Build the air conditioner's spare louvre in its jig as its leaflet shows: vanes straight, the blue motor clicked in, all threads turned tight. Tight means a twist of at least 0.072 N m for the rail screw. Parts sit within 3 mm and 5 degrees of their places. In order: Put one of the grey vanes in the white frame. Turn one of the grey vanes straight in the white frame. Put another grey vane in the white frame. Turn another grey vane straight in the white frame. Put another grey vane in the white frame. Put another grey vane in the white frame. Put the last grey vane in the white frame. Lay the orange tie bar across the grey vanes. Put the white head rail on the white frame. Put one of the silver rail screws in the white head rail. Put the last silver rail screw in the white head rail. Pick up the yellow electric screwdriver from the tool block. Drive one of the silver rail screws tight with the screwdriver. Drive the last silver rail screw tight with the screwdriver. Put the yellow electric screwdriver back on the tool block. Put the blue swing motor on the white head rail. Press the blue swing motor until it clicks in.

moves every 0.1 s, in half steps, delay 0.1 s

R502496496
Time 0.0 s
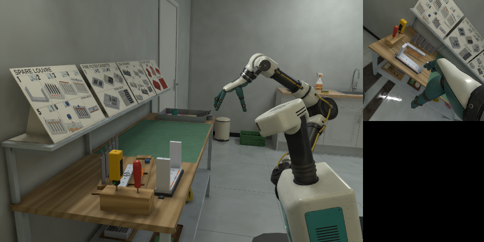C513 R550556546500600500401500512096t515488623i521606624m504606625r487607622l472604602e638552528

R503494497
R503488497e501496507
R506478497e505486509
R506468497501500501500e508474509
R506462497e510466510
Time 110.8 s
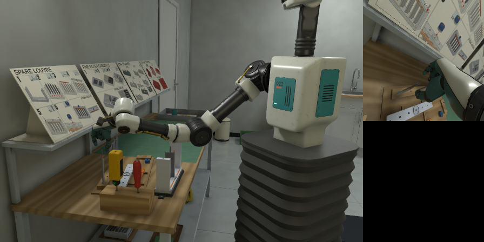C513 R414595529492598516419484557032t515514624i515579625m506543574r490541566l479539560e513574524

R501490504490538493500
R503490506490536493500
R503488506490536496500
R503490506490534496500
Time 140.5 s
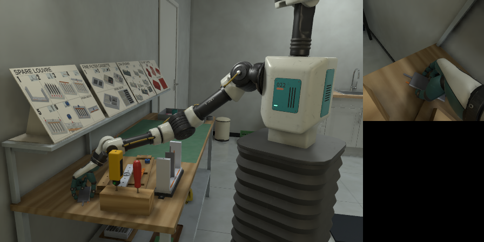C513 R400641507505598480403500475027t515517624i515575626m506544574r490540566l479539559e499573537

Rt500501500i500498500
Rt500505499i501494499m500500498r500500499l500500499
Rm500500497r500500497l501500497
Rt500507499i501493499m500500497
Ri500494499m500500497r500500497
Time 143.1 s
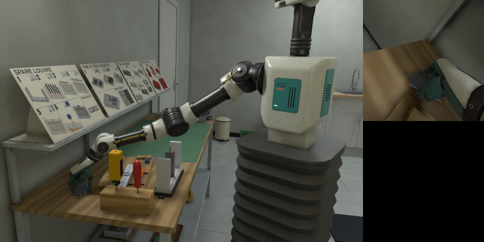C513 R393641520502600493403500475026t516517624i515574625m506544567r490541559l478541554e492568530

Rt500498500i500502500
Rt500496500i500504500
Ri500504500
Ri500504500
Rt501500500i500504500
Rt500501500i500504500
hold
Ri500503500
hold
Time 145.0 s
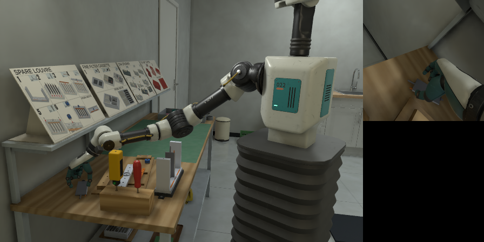C513 R396633511501600499403500475032t516514624i515580625m506544573r490541562l478540558e497573534

Rr500500502l500500501
Rr500500502l500500501
hold
Rr500499501
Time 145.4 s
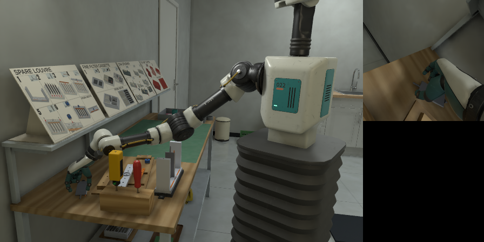C513 R396634509500600500403500475032t516514624i515580625m506543574r490541565l479539559e497573533

Rr500499501
Rt500499500i500502500
Rt500493501i500508501
Rt500484501i500517501
Rt499478499i500521499
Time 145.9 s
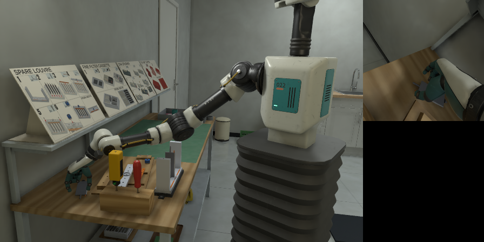C513 R396634509500600500403500475043t515507625i515588626m506543574r490540566l479539560e497573533

Rt500480498i501517498
Ri500510498
hold
hold
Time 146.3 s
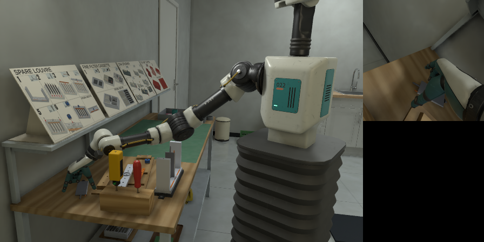C513 R396634509500600500403500475071t515488623i515605624m506543574r490540566l479539560e497573533

hold
Rt500510502i500490502
Rt500516501i500482498
Rt500515499i500483496
Rt500511495i500487489
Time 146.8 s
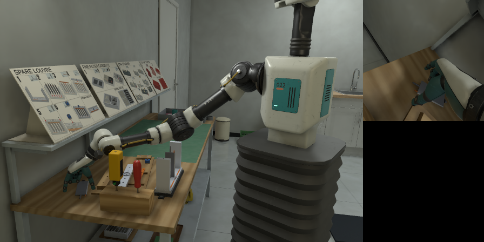C513 R396634509500600500403500475053t515499625i515591624m506543574r490540566l479539560e497573533

Rt500510489i501488485
Rt500511484i501489488
Rt500510487i501490493
Rt501512492i501491498
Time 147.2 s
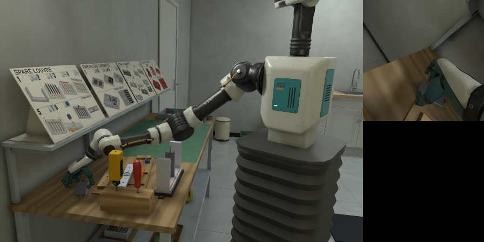C513 R396634509500600500403500475031t516514611i516576608m506543574r490540566l479539560e497573533

Rt501510497i501489500
Rt502511499i501495500
Rt501508500i501495500
hold
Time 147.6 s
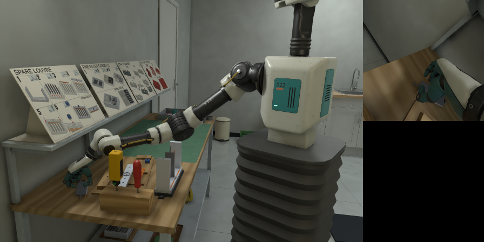C513 R396634509500600500403500475013t517526606i517566608m506543574r490540566l479539560e497573533

Rt499494500
Rt499497499i500495499m500500498r500500498l500500498
Rt500499500i499500500m500500501r500500501l501500500
Rt500503499i500498499m500500499r500500499l500500499
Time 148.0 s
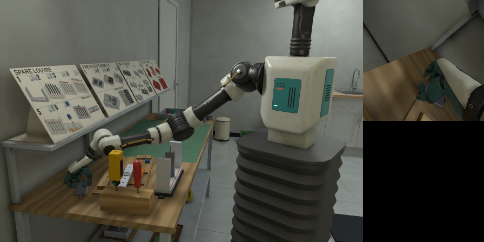C513 R396634509500600500403500475012t517525606i518562607m506543573r490540565l478539559e497573533

Rt501503500i500502501m500500501r500500501l500500501
Rt500501500i500499500
Rt500503499i500497499m500500498r500500498l500500499
Rt500502500i500501500m500500501r500500501l501500500
Rr500500501
hold
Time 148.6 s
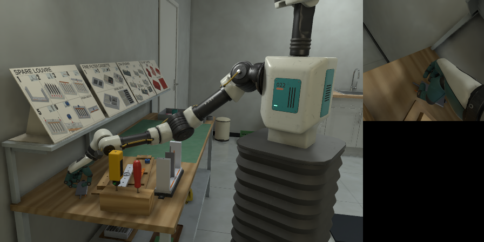C513 R396634509500600500403500475007t517531606i518562607m506543573r490540565l479539559e497573533

hold
R504514499
R506530497
R507540496
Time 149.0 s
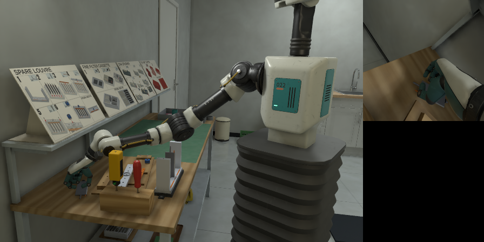C513 R396637509500600500403500475007t517531606i518563608m506543574r490540566l479539559e497574531

R506536497
R504530499
R503522500
R504514499
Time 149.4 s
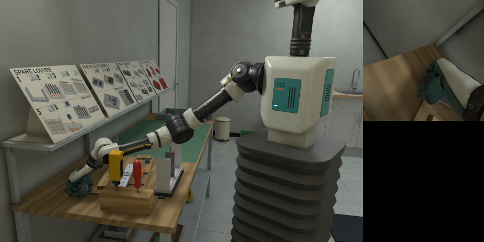C513 R396644508500600500403500475007t517531606i518563608m506543574r490540566l479539559e496574526

R506510500
hold
hold
hold
Rt500505500i500496500
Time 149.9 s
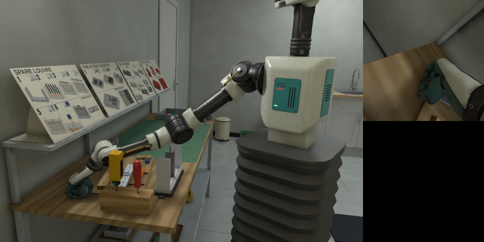C513 R396646509500600500403500475007t517531606i518563607m506543574r490540566l479539559e496573524

hold
hold
Ri500496501
Ri500496501
Rt500496500i500496501
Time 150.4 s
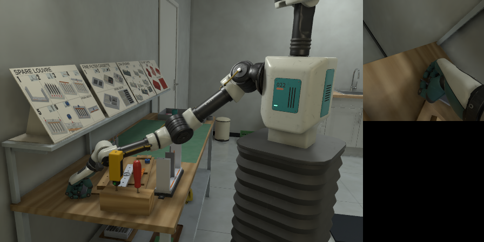C513 R396646509500600500403500475000t517536606i518559607m506543574r490540566l479539559e496573524

Ri500495500
Ri500495500
hold
Rt500501500i500499500
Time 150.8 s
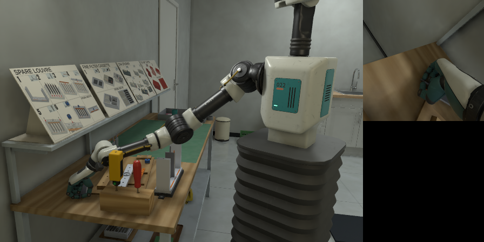C513 R396646508500600500403500475001t517532606i519554608m507543574r490540566l479539559e496573524

Rt501505499i501498499m500500498r500500498l500500499
Rt501506498i501497498m500500497r500500497l500500497
Rm500500497
Rt500503499m500500497r500500497
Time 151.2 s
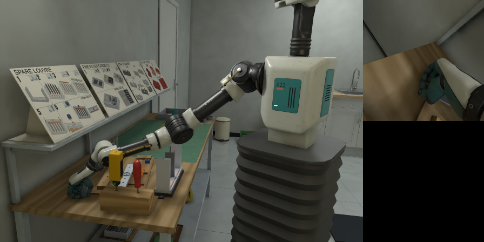C513 R396646509500600500403500475000t518535606i520552607m507543573r490540565l479539558e496573524

Rt500503499i500497499m500500497r500500497l501500498
Ri500496499m500500497l501501498
Rm500500497r500500497l501501498
Rt500504499m500500497r500500497l500500498
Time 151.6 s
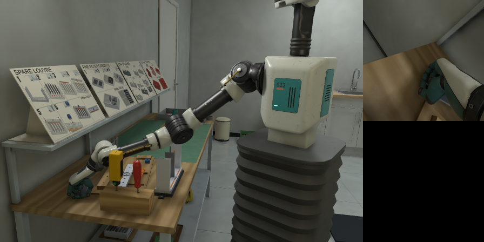C513 R396646508500600500403500475000t518536606i519552607m507543569r490540561l479539555e496574524

hold
Rm500500497r500501498l500500498
R504492502
R504486504
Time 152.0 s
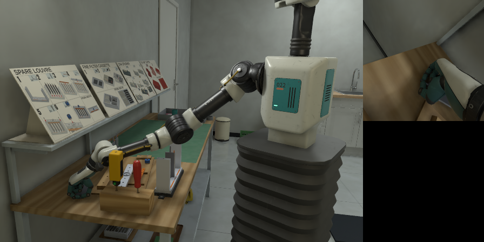C513 R396646508500600500403500475000t517536606i519552608m507544565r491541558l479540552e496574525

R503478506m500501498r499501499l500501499
R503472506
R501470507
R501472507i501496497m500501499r500501499l500501499
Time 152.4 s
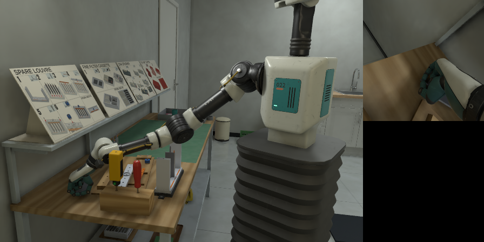C513 R396642510500600500403500475000t517536606i519552608m507544563r490541557l479541552e497574528

R500474506
R501480504
hold
R506494500
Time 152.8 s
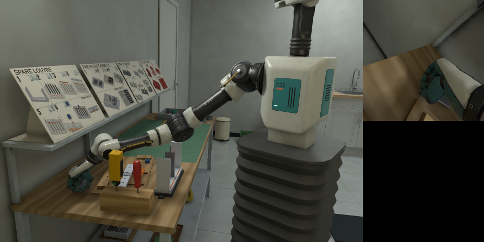C513 R396639511500600500403500475000t517536606i519552608m507545562r490542556l478542551e497573531

hold
hold
hold
R503478503
R501460504
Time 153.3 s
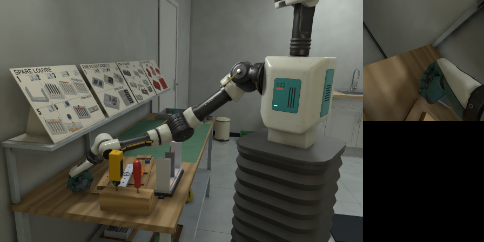C513 R396639511500600500403500475000t517536606i519552608m507545562r490542556l478542551e497573532

R501450507
R504450507
R506446506500502500500
R508444503500504500500
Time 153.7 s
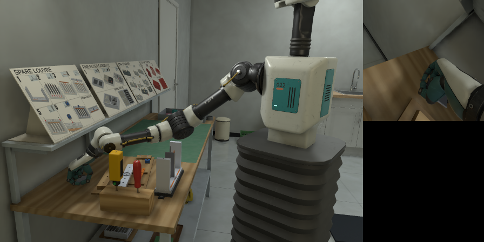C513 R396631512500600500403500475000t517536606i519552608m507545562r490542556l478542551e497572537

R513444502499506501500
R518444502500506503500
R521446502500508506500
R524446502498512507500
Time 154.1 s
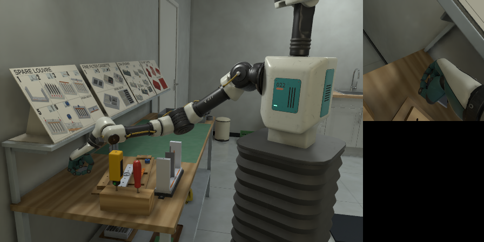C513 R398619513498600500402498479000t517536606i519552608m507545562r490542556l478542551e499569548

R528448501498516507500
R528450498498518507500
R528452495498520507500
R527456496498520504500
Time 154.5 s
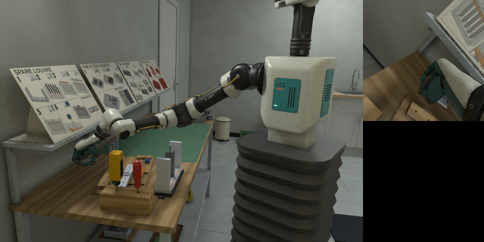C513 R403610512493600499401493490000t517536606i519552608m507545562r490542556l478542551e501563558

R526462498500518503500
R523472498500514500500
R518482499501510499500
R511486500501506499500
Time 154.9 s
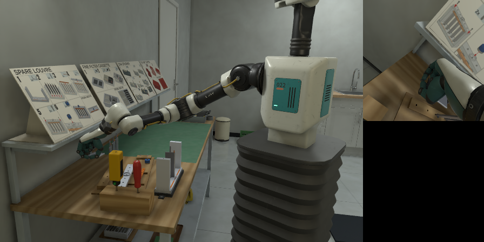C513 R407603512491600500400491502000t517536606i519552608m507545562r490542556l478542551e500559563

R506492500500504500500
hold
hold
hold
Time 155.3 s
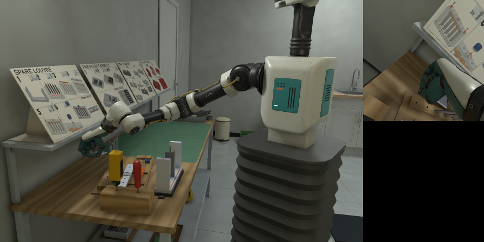C513 R408602512491600500401491505000t517536606i519552608m507545562r490542556l478542551e500559563

hold
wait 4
R506474466490508507500
R510452435477516514500
R513440415470520518500
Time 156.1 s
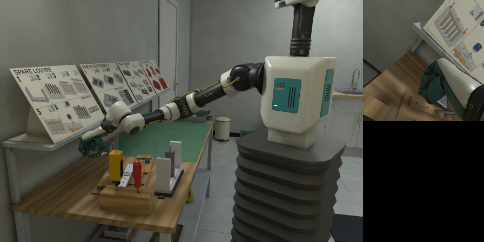C513 R408601511489599498401490507000t517536606i519552608m507545562r490542556l478542551e500559562

R515442417470520518500
R516444418470518518500
R517444423468518519500
R517442425468518519500
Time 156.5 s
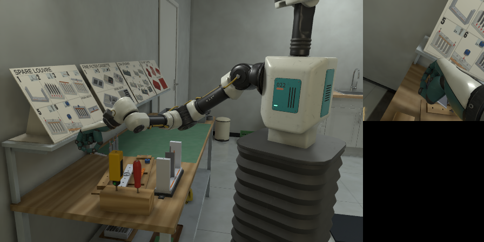C513 R410590493476595480405481523000t517536606i519552608m507545562r490542556l478542551e502569552

R519442427468518516500
R519442427468518516500
R520442426467518518500
R522442427468518519500
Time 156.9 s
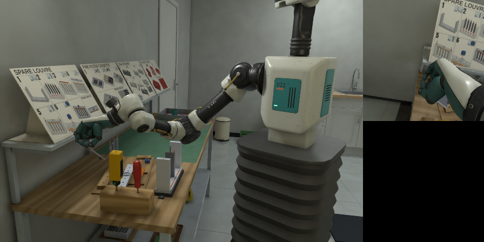C513 R412578478461584463411476540000t517536606i519552608m507545562r490542556l478542551e505580537

R523440428470518518500
R523440428468518516500
R526440428467518518500
R526440428467518518500
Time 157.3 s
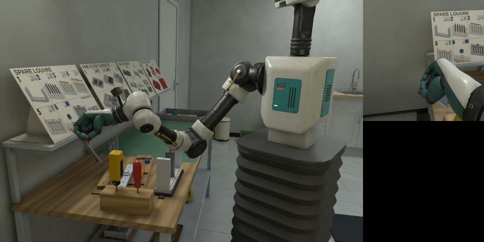C513 R416566463446569452421477556000t517536606i519552608m507545562r490542556l478542551e510586515

R527436427467518518500
R527436427466516516500
R529436429466516516500
R529436429468518516500
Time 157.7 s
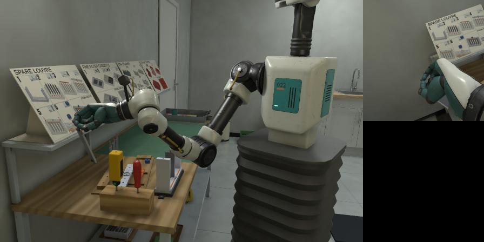C513 R421552446431548445432484572000t517536606i519552608m507545562r490542556l478542551e518586489

R530434427468518516500
R528440434470516515500
R525448443474512514500
R519462459481508509500
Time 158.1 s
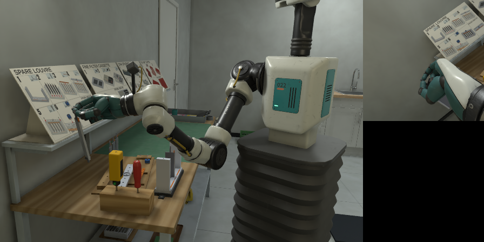C513 R425539431420528447443494582000t517536606i519552608m507545562r490542556l478542551e524580473

R513474476489504505500
R507484490494502503500
hold
hold
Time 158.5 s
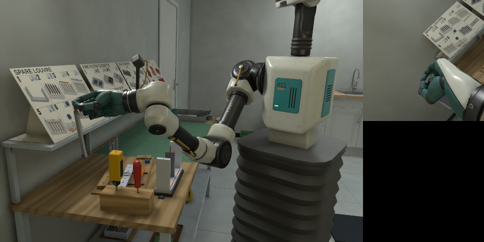C513 R427534427418521447446498584000t517536606i519552608m507545562r490542556l478542551e525577470

hold
hold
hold
R504498502
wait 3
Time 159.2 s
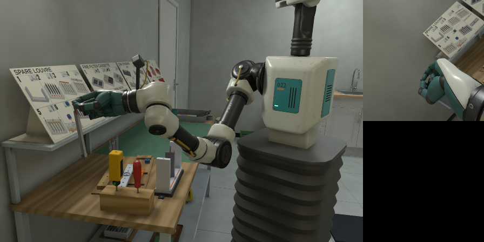C513 R427535427418521447446498584000t517536606i519552608m507545562r490542556l478542551e525578470

B498500500
B492499499
B482497498
B472495497
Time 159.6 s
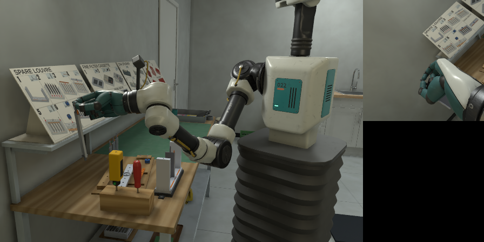C513 R427535428418522448446498584000t517536606i519552608m507545562r490542556l478542551e526578471

B462493496
B454492495
Rt501503499i501495497r500501499 B447491494
B442490493
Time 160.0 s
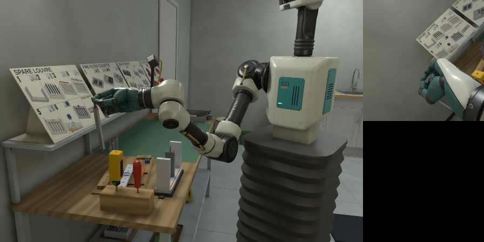C513 R438534449417521449447498585000t517536606i519552607m507545562r490542556l478542551e537578490

B436489493
B432489492
B430489492
B430488492
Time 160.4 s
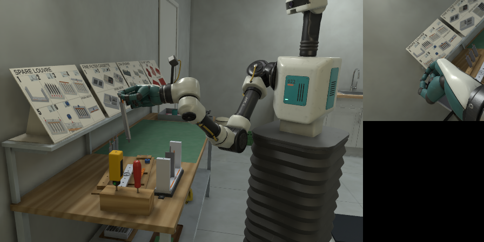C513 R449535472416521450449498586000t518535606i520551607m507545562r490543556l478542551e547578509

B430488492
B431489492
B435489492
B440490493
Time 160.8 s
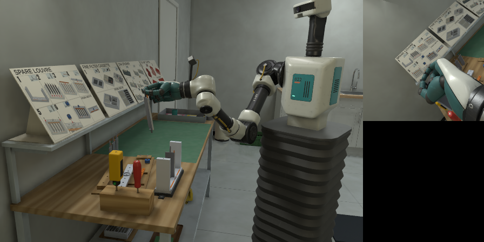C513 R466534505415521453451498587000t518535607i520551607m507545562r490543556l478542551e567578541

B447491494
B453492495
B461493496
B471495497
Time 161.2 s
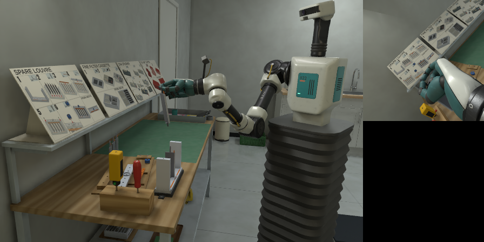C513 R478534524414521454452498588000t518535607i520551607m507545562r490543556l478542551e578578559

B480497497
B489499498
hold
hold
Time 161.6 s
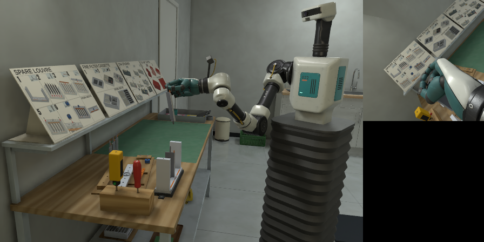C513 R481534530414521454453498588000t518535607i520551607m507545562r490543556l478542551e582578564

hold
hold
hold
hold
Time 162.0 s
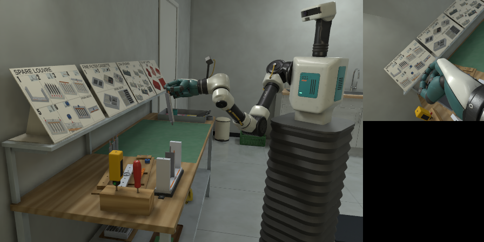C513 R480535529414522454453498588000t518535607i520551607m507545562r490543556l478542551e582578564

hold
hold
hold
hold
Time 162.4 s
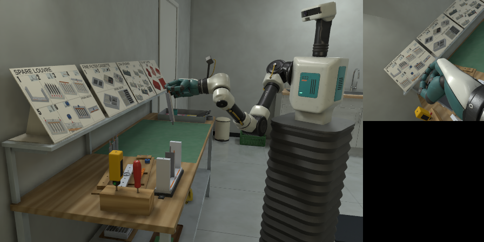C513 R480535529414521454453498588000t518535607i520551607m507545562r490543556l478542551e582578564

hold
R504504502e499510501
R504520502e499524501
R503538500e499540501
